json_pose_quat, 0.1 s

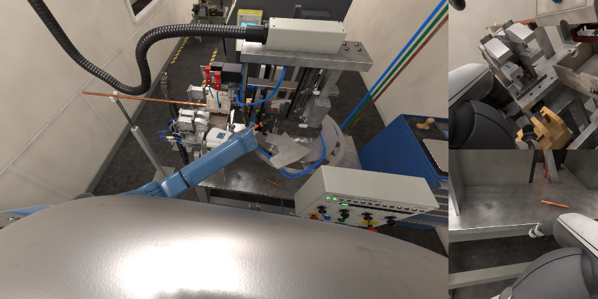R 376 -45 725, 15 40 -91, 86 -51 -8, 136, tips 86 -28 159, 33 175 164, 6 212 151, -14 54 83, -30 53 77. L 692 138 1006, 20 17 -97, -30 -93 -22, 8, tips 22 -46 176, 22 -87 178, 10 -64 89, -14 -61 79, -31 -59 72. Camera 126 10 1801, 56 9 -82, 15 -99 0
{"right": {"position": [0.376, -0.045, 0.725], "rotation": [0.141, -0.853, -0.475, -0.165], "gripper": 0.136, "thumb": [0.086, -0.028, 0.159], "index": [0.033, 0.175, 0.164], "middle": [0.006, 0.212, 0.151], "ring": [-0.014, 0.054, 0.083], "little": [-0.030, 0.053, 0.077]}, "left": {"position": [0.692, 0.138, 1.006], "rotation": [0.100, -0.979, 0.159, -0.084], "gripper": 0.008, "thumb": [0.022, -0.046, 0.176], "index": [0.022, -0.087, 0.178], "middle": [0.010, -0.064, 0.089], "ring": [-0.014, -0.061, 0.079], "little": [-0.031, -0.059, 0.072]}}

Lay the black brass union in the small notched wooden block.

{"right": {"rotation": [0.141, -0.853, -0.475, -0.164], "index": [0.033, 0.176, 0.163], "middle": [0.006, 0.213, 0.150], "ring": [-0.014, 0.053, 0.083]}, "left": {"position": [0.696, 0.145, 1.004], "rotation": [0.089, -0.987, 0.082, -0.102], "gripper": 0.000, "thumb": [0.023, -0.063, 0.171], "index": [0.025, -0.070, 0.172], "ring": [-0.015, -0.061, 0.079], "little": [-0.031, -0.059, 0.073]}}
